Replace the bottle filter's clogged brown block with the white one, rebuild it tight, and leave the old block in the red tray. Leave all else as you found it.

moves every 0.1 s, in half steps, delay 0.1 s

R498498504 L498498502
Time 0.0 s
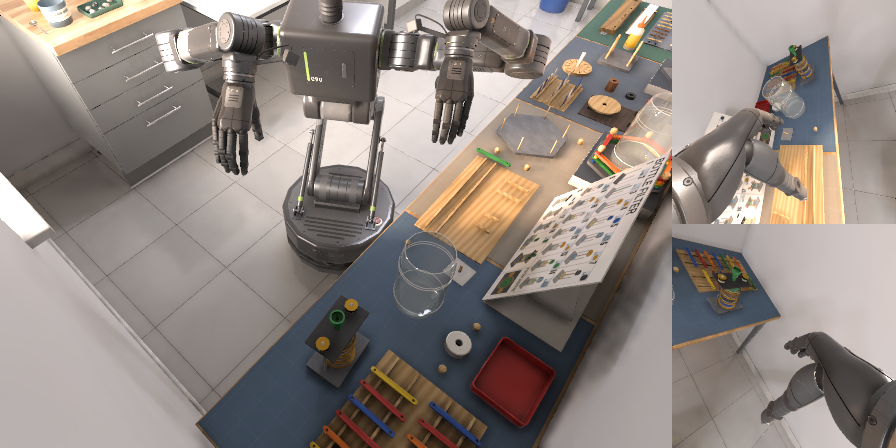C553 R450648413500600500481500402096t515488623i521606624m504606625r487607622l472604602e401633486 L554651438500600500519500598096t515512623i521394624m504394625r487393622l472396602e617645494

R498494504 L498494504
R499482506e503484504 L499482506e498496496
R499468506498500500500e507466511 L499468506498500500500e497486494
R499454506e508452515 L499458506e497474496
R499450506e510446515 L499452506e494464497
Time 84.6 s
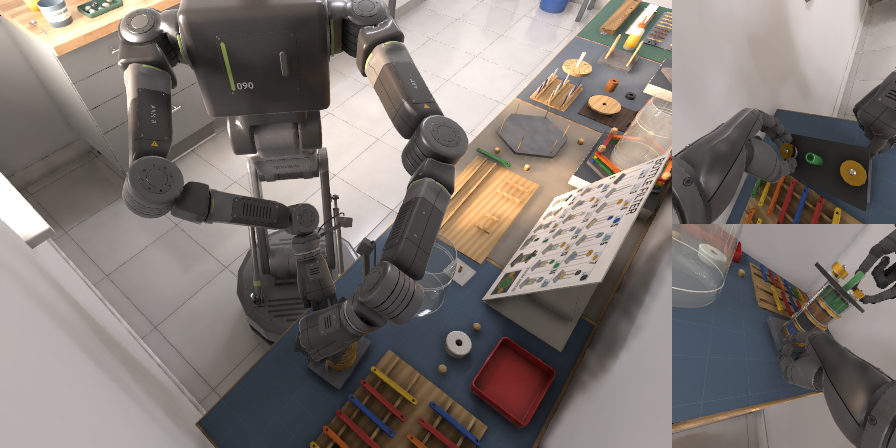C553 R489721358507598481529480406000t532578595i529610622m506540564r490537559l478537554e411640379 L490681320501600500598500521021t515473624i524436625m506436626r490460566l479461559e543630393

Ri500490503 L499498504500412500500t501492498i499501499l501500497
L499498504499414502500t502492498i499503499m500504498r500500497
L497498503499416502500t502491498i499505499m500506498r500500497l501499497
L498498501499418502500t502490498i499506499m500507498
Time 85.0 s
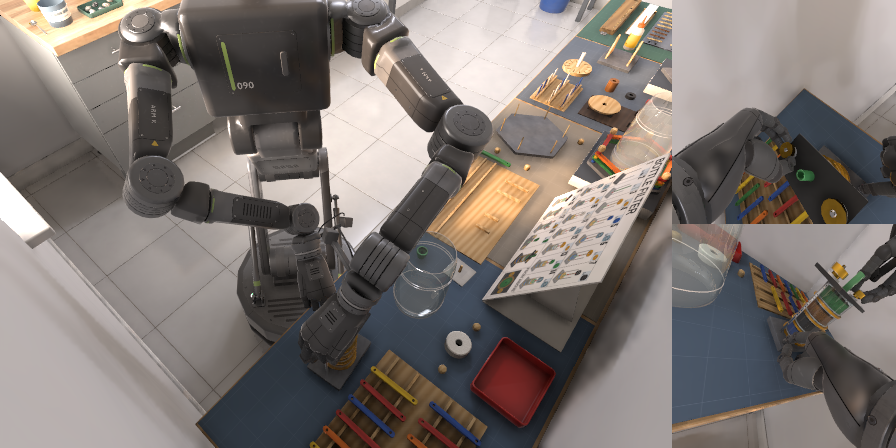C553 R489721358507598481529480406000t532578595i529610622m506540564r490537559l478537554e411640379 L490681320500600500570500572019t515470623i523435625m506436625r490460562l479461556e554627398

L498498501500418500500t502488497i499507498m500508497r500500497
Ri499490503 L498498501500412500500t502487496r500500497l500500498
L498498501501404498500l500500498
L498498501501398498500r500499497l500500498
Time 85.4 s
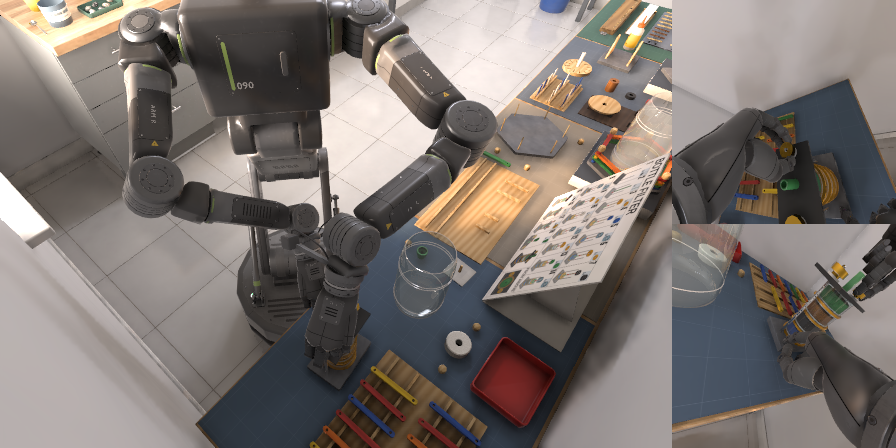C553 R489721358507598481529480406000t532578595i529610622m506540564r490537559l478537554e411640379 L490681320500600500517500599018t515469623i523436625m506436625r490460559l479460553e553627397

L498496499499396498500l500499498
Ri500490502 L498496499498394499500
L498496499500392500500
L500496500501390498500r499498499l500499499
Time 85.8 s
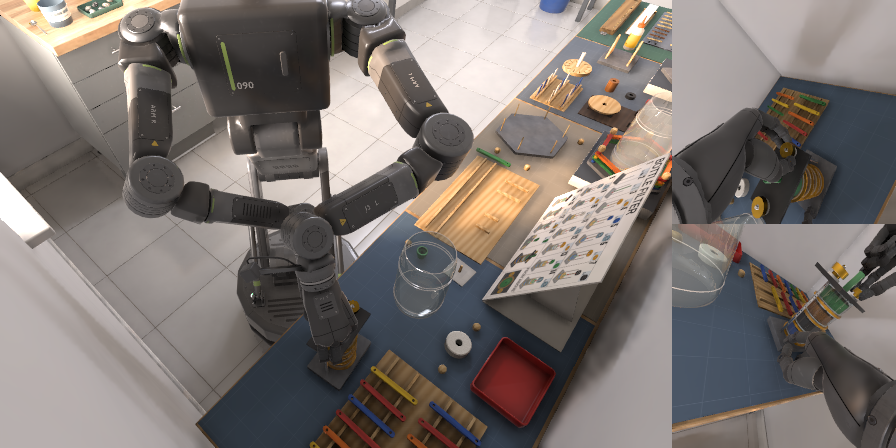C553 R489721358507598481529480406000t532578595i529610621m506540564r490537559l478537554e411640379 L490681320499600499448500585018t515470624i523436624m506437625r490459557l479459551e539630391

Ri500489503 L500496500501392498500e391500468
L499496502501414498500
Ri500488504 L499496504501454498500
Ri499488504 L499496504502484499500
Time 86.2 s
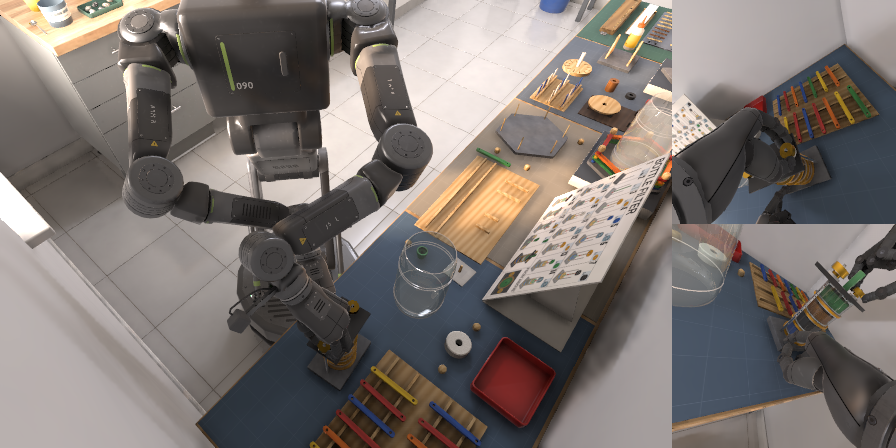C553 R489721358507598481529480406000t532578595i529610621m506540564r490537559l478537554e411640379 L490681320500600499410500544018t515470623i523436624m506437625r490458556l478458551e524631387

hold
Ri499489504
hold
hold
hold
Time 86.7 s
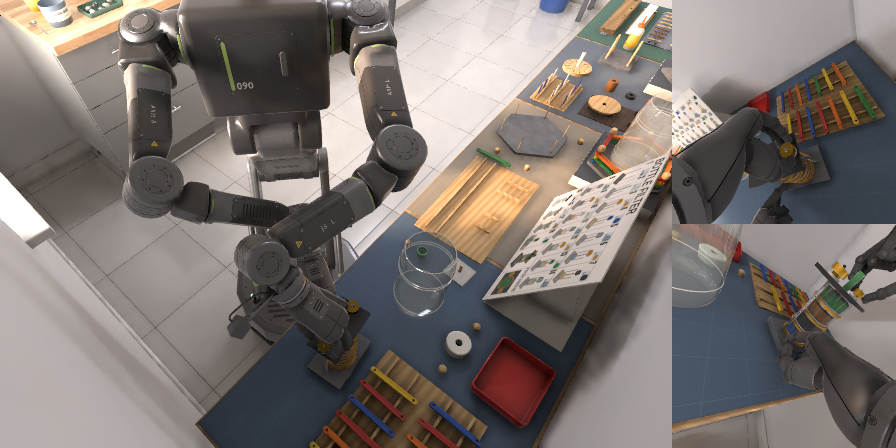C553 R489721358507598481529480406000t532578595i529610621m506540564r490537559l478537554e411640379 L490681320500600500410500543018t515470623i523436625m506437625r490458556l478458551e523631387

L499494504
hold
Ri500490503
hold
hold
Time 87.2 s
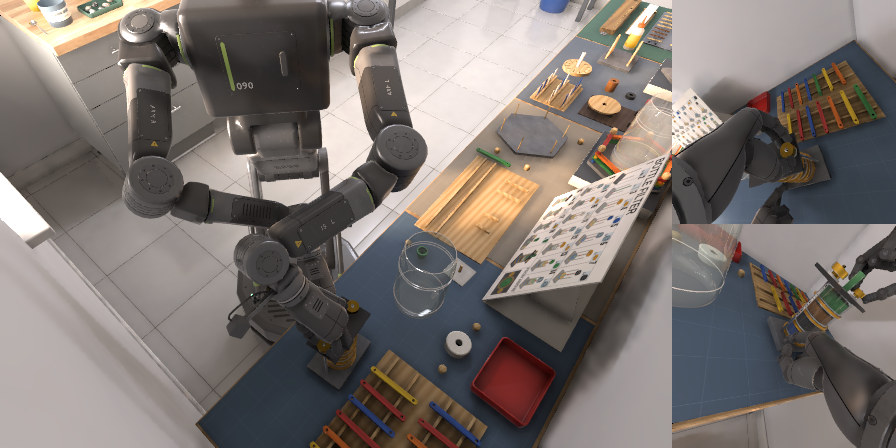C553 R489721358507598481529480407000t532578595i529609622m506540564r490537559l478537554e411640379 L490681320500600500410500543018t515470623i523436625m506437625r490458556l478458551e523630387

Lt501493498i500503499m500503499
L501496502500508500500t500499500i500501500m500501500
L502496501500542500500t500501500i500499500m500499500
L502496501500578500500t500502500i500498500m500498500
L501498502500600500500t500502500i500498500m500497500e599492525
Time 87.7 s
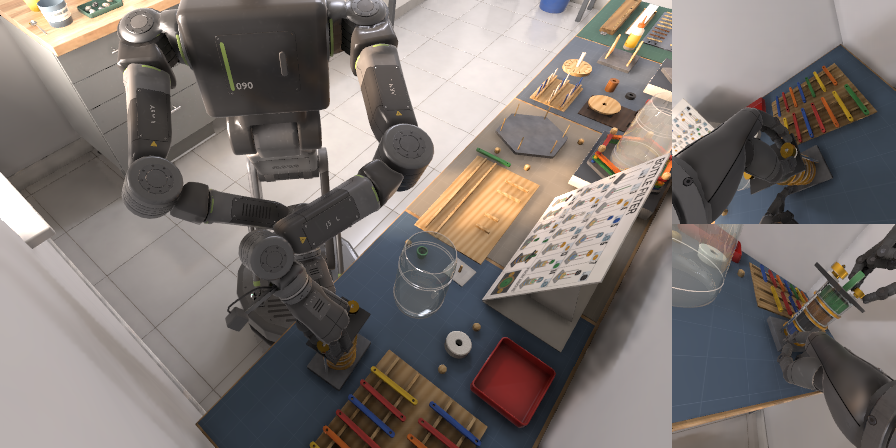C553 R489721358507598481529480407000t532578595i529610621m506540564r490537559l478537554e411640379 L490681320500600500424500565022t516472624i524435625m506435625r490458556l478458551e530631389

L501500504500606500500
L499500504500608500500
L499498502502606501500t499501500i500499500m500498500r500502502l500501501
Ri500490503 L499500502501604502500t499502500i500498500r500502506l500502505e566488532
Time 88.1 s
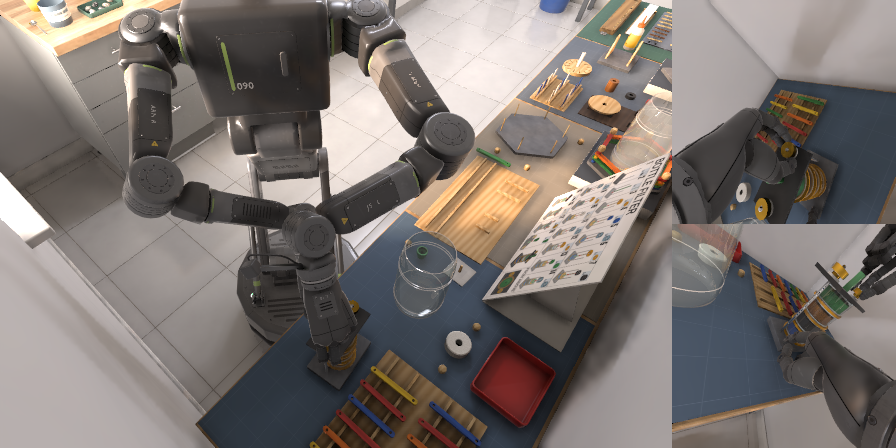C553 R489721358507598481529480406000t532578595i529610621m506540564r490537559l478537554e411640379 L490681320501600500487500599025t516473624i524433625m506433625r490458556l478458551e548629395

L498498501499602502500
L498498501499594502500e533478515
L498498499499588502500r500499503l501501504
L501498498499584502500r500500502l501501503
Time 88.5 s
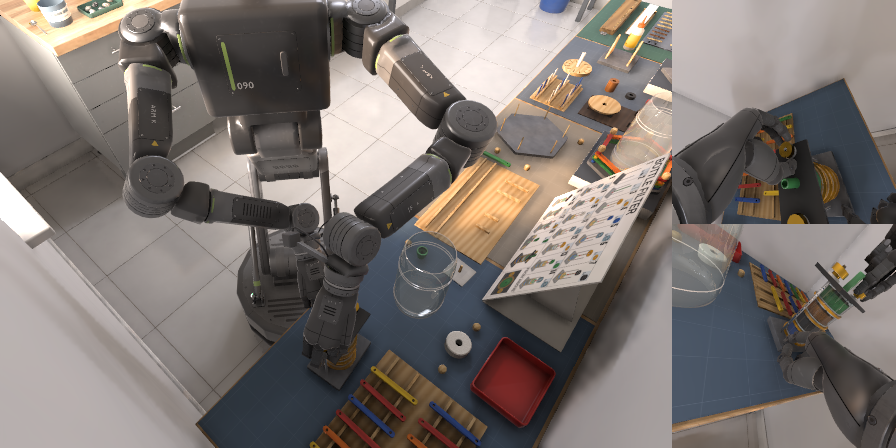C553 R489721358507598481529480406000t532578595i529610621m506540564r490537559l478537554e411640379 L490681320501600500550500586028t515475624i524432625m506431625r490459562l478461556e555625398

L500498500499582502500r500500502
L498498501500582500500r500500502l500500502
L498498501500586500500i500499501r500500502
L498498501500594500500t500501501
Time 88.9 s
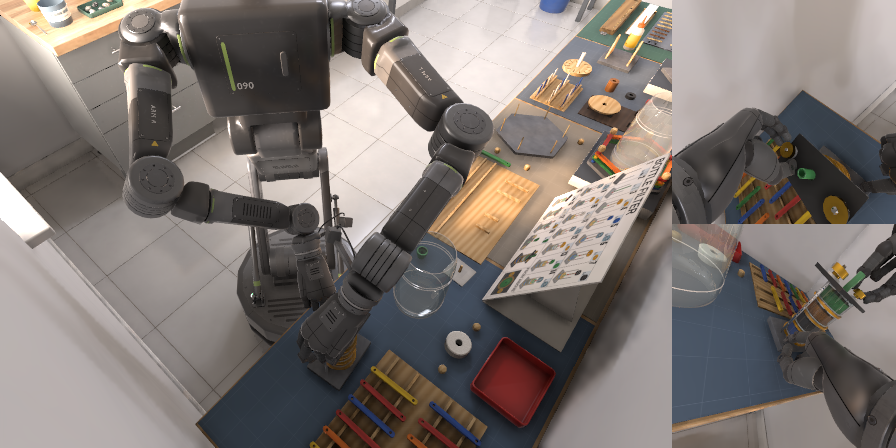C553 R489721358507598481529480406000t532578595i529610621m506540564r490537559l478537554e411640379 L490681320500600500589500546028t515475624i524431625m506431625r490459565l478461559e550628396

Ri500491503 L498498501500576500500
L496496501500542500500
hold
hold
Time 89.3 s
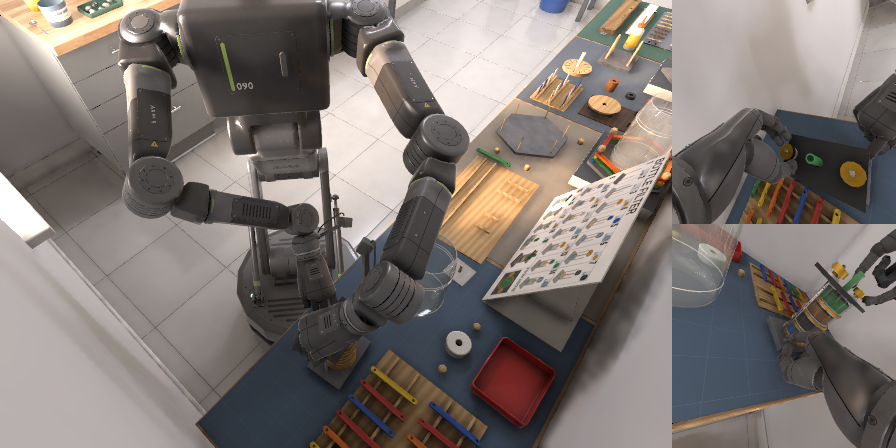C553 R489721358507598481529480406000t532578595i529610621m506540564r490537559l478537554e411640379 L489681320500600500599500513030t515476625i524430626m506431625r490459566l478461560e541629391

L501498502
Lt500496500i500504500m500503500
Lt500493500i500507500m500505500
L499500502498498499500m500505500
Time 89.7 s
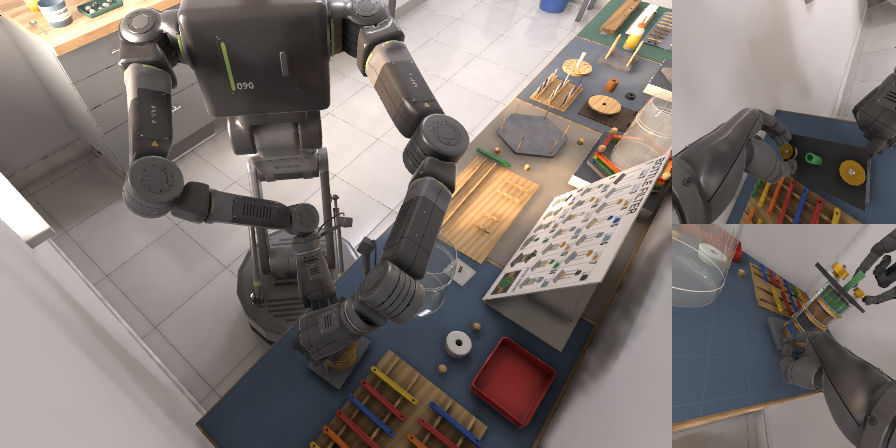C553 R489721358507598481529480406000t532578595i529610621m506540564r490537559l478537554e411640379 L490681320500600500599500513024t515473625i524434626m506434625r490459566l478461560e541629392

Lt500496499i500503499m500501499
L499498502500492500500t501490497i499503498m500503498r500500499l501499498
L498498499500462500500t502485495i499506498m500506497r500500497e535496516
L498498499500428500500t502484495i499507498m500508497l501499497
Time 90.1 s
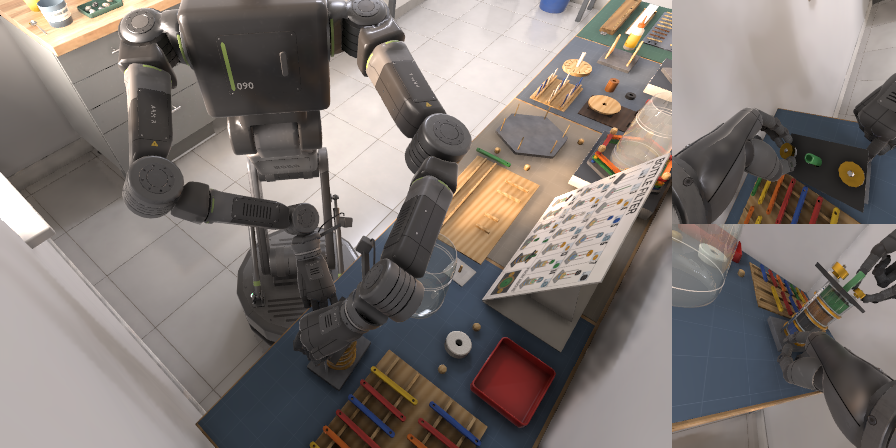C553 R489721358507598481529480406000t532578595i529610621m506540564r490537559l478537554e411640379 L490681320501600500597499523019t515470624i524437625m506435625r490459565l479460558e544629393

L499498502500414500500t501489497i499504499m500505499r500500497
L499498502499416502500r500500497l501500498
Ri501490503 L498498501499418502500i499505499m499506498l500500498
L498498501499418502500t500491498i499505499r500500497l500500498
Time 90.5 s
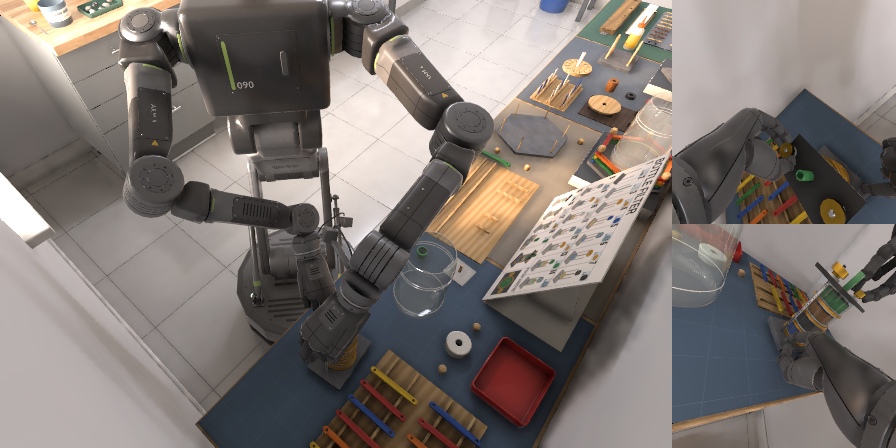C553 R489721358507598481529480406000t532578595i529610621m506540564r490537559l478537554e411640380 L490681320500600500569500572019t515469624i524437625m506435625r490459561l479460556e555626398

L498498501500418500500t501489497l500500498
L498498501500414500500t501487496i499506498m500508497r500499497l500499498
Ri500490503 L500498500500406500500t502485496i499507498l500499498
L500498500500398500500r500499498l500499498
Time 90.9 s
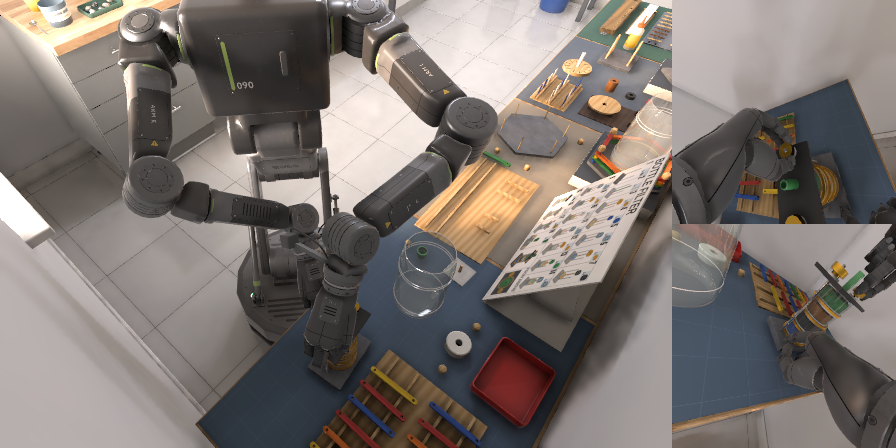C553 R489721358507598481529480406000t532578595i529610621m506540564r490537559l478537554e411640380 L490681320500600500517500599018t515469624i524437625m506435625r490459558l478459553e553625397

L500498500500396500500r500499498l500499498
Ri499490503 L499498502500396500500t501491498i499504499m500506498
L499498502500396500500r500499499
L501498502501394498500t501490497r500499499e402506465
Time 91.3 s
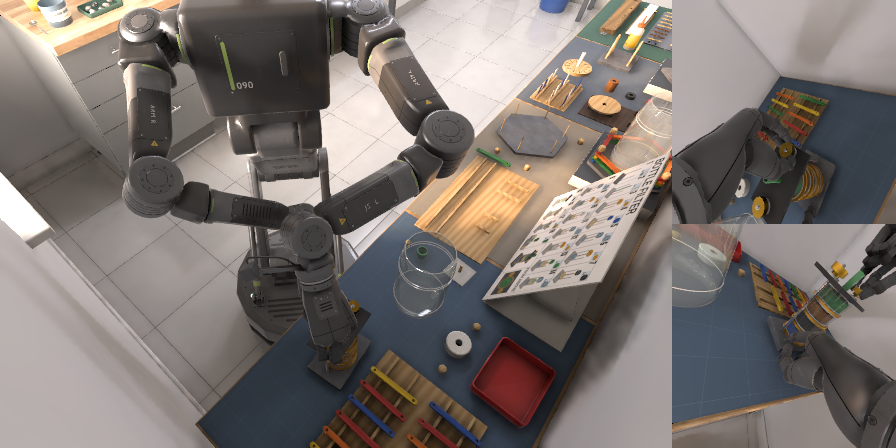C553 R489721358507598481529480406000t532578595i529610621m506540564r490537559l478537554e411640380 L490681320499600500448500586018t515469624i524437625m506435625r490458556l478458551e540628391

L501498502501394498500t501489496i499505498m500507497
L501498504501416498500t500491497m500506498
L501498504501456498500i499504498
L501498504t500489497i499505499m499507498
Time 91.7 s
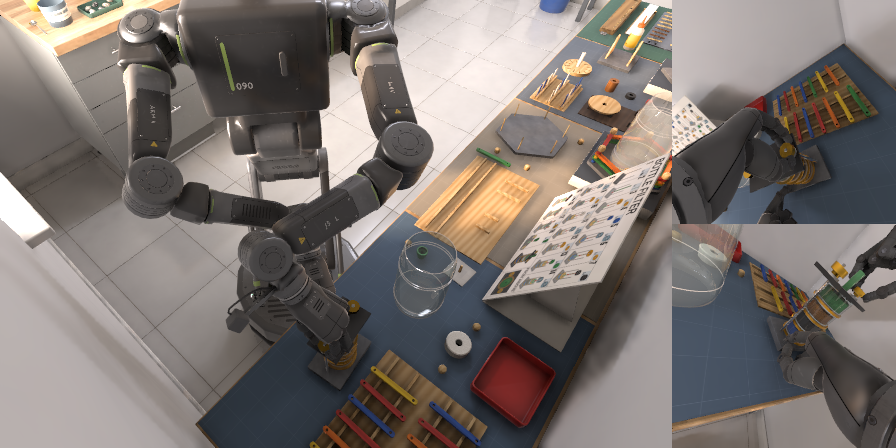C553 R489721358507598481529480407000t532578595i529610621m506540564r490537559l478537554e411640379 L490681320500600500411500545019t515470624i524437625m507435625r490457556l478458551e524629387

L501498504500500500500t501487496i499506498m499508497
Lt501485496i499507498
Ri499490503
Lm500508497
Lt500493498i499503499m500504498
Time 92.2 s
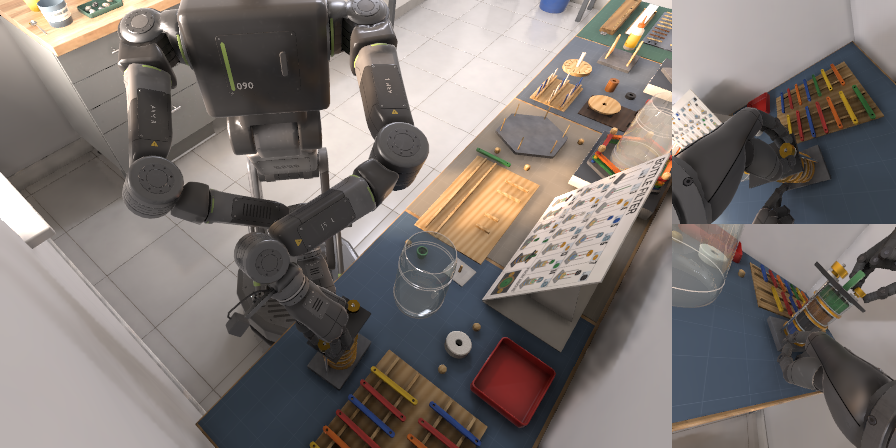C553 R489721358507598481529480407000t532578595i529610621m506540564r490537559l478537554e411640379 L489681320500600500410500544018t516469624i524437625m506435625r490457556l478458551e523629387

Lt500501500i499500500m500501500
L502498501500524500500i500499500m500499500
L502498501500562500500t500501500i500498500m500498500e563492511
Ri498490503 L503498503500594500500t500502500i500498500m500497500
L503498503500604500500i500497500m500497500
